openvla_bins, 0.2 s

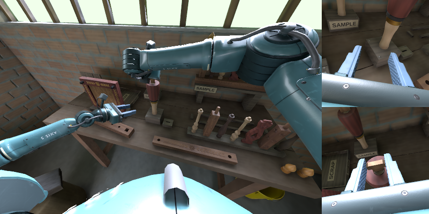R -41 -148 513, 18 -9 98, 97 15 -16, 33. L -164 12 582, 70 -17 70, 67 50 -55, 50. Base. Camera 537, 0 -74 -67

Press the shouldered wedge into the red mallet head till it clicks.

128 128 128 128 128 128 0 128 128 128 128 128 128 116 128 128 128
